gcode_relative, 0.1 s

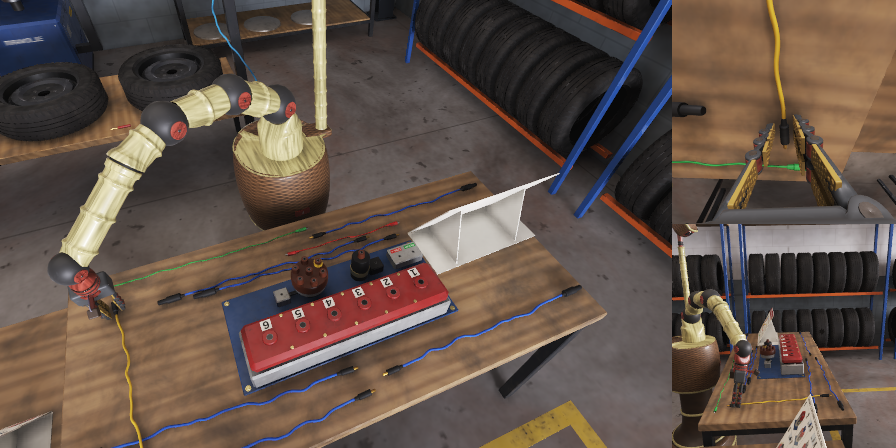R 363 -683 20, -19 -1 -98, 4 -100 0, 29. Base. Camera 1164 -356 1059, -59 30 -75, 45 90 1

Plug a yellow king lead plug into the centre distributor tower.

G91 G1 X-1.2 Y0.5 Z-2.0
